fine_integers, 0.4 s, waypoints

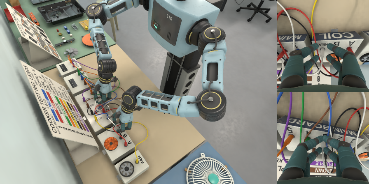R 492 10 81, 32 8 -95, -25 97 0, 0, tips 18 -4 130, 19 6 131, -19 8 131, -19 -8 131. L 485 197 84, 31 -1 -95, 5 100 0, 20, tips 19 18 131, 19 -18 131, -19 -18 131, -19 18 131. Base. Camera 664 572 912, -36 -48 -80, -83 55 4
49159,983,8150,-3557,27886,612,0,1809,-393,12987,1857,552,13061,-1857,770,13083,-1857,-800,13091,48453,19696,8374,676,28259,-106,2023,1864,1807,13102,1857,-1836,13100,-1857,-1823,13100,-1857,1845,13102,0,0,0

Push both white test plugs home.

49167,1011,7791,-3580,28054,561,0,1909,907,12187,1857,-1748,11561,-1857,-1734,11582,-1857,1697,11592,48514,19683,8353,676,28266,-99,2039,1865,1831,13127,1857,-1847,13095,-1857,-1862,13126,-1857,1856,13096,-5,-15,-4
